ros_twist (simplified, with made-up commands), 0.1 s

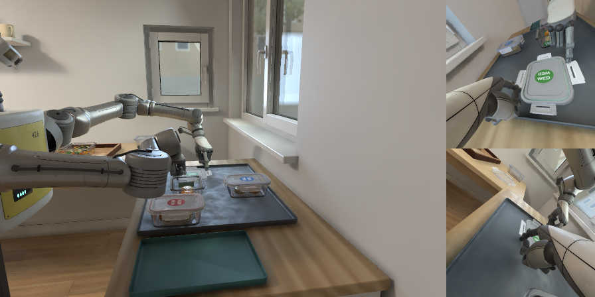R 487 349 13, 9 2 -100, 13 99 3, 0, tips 27 85 102, 32 118 131, 5 43 70, -11 40 63. L 587 580 16, -13 -3 -99, -60 80 6, 0, tips 27 -85 102, 31 -119 131, 6 -43 70, -11 -40 64. Base. Camera 578 -747 402, 9 97 -22, 100 -9 0

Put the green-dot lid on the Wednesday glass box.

right_twist: {linear: {x: 0.008, y: 0.012, z: 0.014}, angular: {x: 0.00, y: 0.00, z: 0.00}}
right_gripper: {position: 0.000}
right_thumb: {thumb_x: 0.000, thumb_y: 0.000, thumb_z: 0.000}
right_index: {index_x: 0.000, index_y: 0.000, index_z: 0.000}
right_middle: {middle_x: 0.000, middle_y: 0.000, middle_z: 0.000}
right_ring: {ring_x: 0.000, ring_y: 0.000, ring_z: 0.000}
left_twist: {linear: {x: -0.009, y: -0.011, z: 0.010}, angular: {x: 0.00, y: 0.00, z: 0.00}}
left_gripper: {position: 0.000}
left_thumb: {thumb_x: 0.000, thumb_y: 0.000, thumb_z: 0.000}
left_index: {index_x: 0.000, index_y: 0.000, index_z: 0.000}
left_middle: {middle_x: 0.000, middle_y: 0.000, middle_z: 0.000}
left_ring: {ring_x: 0.000, ring_y: 0.000, ring_z: 0.000}
cmd_vel: {linear: {x: 0.000, y: 0.000}, angular: {z: 0.00}}
